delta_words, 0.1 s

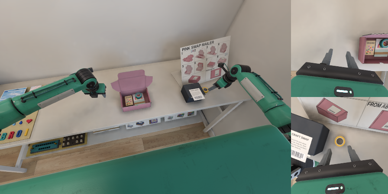R 470 670 553, -23 94 25, 75 0 67, 54. L -280 616 440, -5 97 24, 100 4 4, 45. Base. Head -12 55. Camera 1547, 0 82 57, 100 0 0

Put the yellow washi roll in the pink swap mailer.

R left 12 down 36 away 17 tipaway 0 open 15 L right 0 B500500500
